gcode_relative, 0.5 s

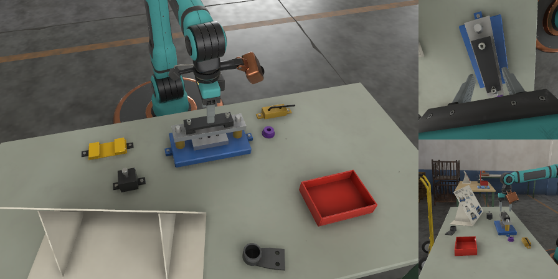R 637 -17 152, 0 -1 -100, -99 17 0, 58. Base. Camera 1307 -265 810, -63 23 -74, 37 93 -3

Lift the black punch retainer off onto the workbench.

G91 G1 X-0.2 Y0.2 Z-32.7
